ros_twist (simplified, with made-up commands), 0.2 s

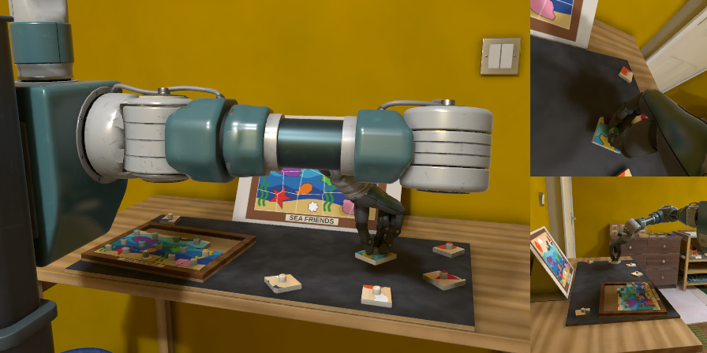R 437 -395 68, 0 -1 -100, 74 -67 0, 6, tips 15 36 125, 24 57 126, 7 57 126, -10 40 59, -21 40 53. Base. Camera -539 -505 432, 92 31 -23, 31 -95 -2

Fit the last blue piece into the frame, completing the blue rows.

twist: {linear: {x: 0.022, y: 0.246, z: 0.029}, angular: {x: 0.01, y: 0.02, z: 0.40}}
gripper: {position: 0.000}
thumb: {thumb_x: 0.000, thumb_y: 0.000, thumb_z: 0.000}
index: {index_x: 0.000, index_y: -0.006, index_z: -0.004}
middle: {middle_x: 0.000, middle_y: 0.000, middle_z: 0.000}
ring: {ring_x: 0.000, ring_y: 0.002, ring_z: -0.006}
little: {little_x: 0.000, little_y: 0.002, little_z: -0.006}
cmd_vel: {linear: {x: 0.000, y: 0.000}, angular: {z: 0.00}}
